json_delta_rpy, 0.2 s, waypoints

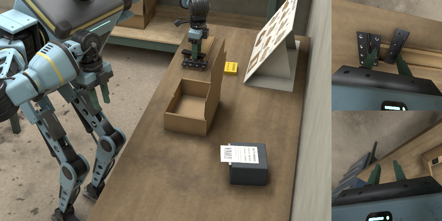R 414 -214 174, 20 0 -98, 0 100 0, 35. L 334 425 38, -1 0 -100, -33 94 0, 54. Base. Camera 1385 -1112 1119, -50 63 -60, 78 62 0

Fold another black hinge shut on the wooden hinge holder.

{"right": {"position": {"x": 0.4, "y": -0.4, "z": 0.2}, "rotation": {"roll": -0.2, "pitch": -0.1, "yaw": -0.1}}, "left": {"position": {"x": -6.2, "y": 18.5, "z": 12.9}, "rotation": {"roll": 4.7, "pitch": 1.9, "yaw": 0.1}}, "base": {"forward": 0.1, "left": 0.0, "turn_left": 0.0}}
